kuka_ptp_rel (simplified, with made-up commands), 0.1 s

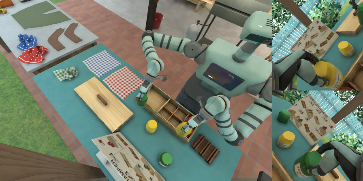R joints 43 85 -30 128 81 -79 76, 479 -289 968, 5 1 -100, 99 9 5, 48, tips 13 9 105, 17 70 105, 4 71 106. L joints 55 13 -33 121 79 -155 111, 464 13 975, 8 -1 -100, -98 17 -8, 48, tips 12 -5 105, 18 -66 105, 3 -66 105. Torso joints 219. Base. Camera 843 -75 1646, -44 -33 -83, -68 73 7

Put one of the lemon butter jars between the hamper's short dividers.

R: PTP_REL {A1 -0.01, A2 -0.05, A3 -0.03, A4 -0.02, A5 -0.04, A6 -0.01, A7 0.00}
R: GRIP(33.4)
L: PTP_REL {A1 2.91, A2 1.20, A3 -4.08, A4 0.45, A5 3.47, A6 -0.46, A7 6.38}
L: GRIP(33.4)
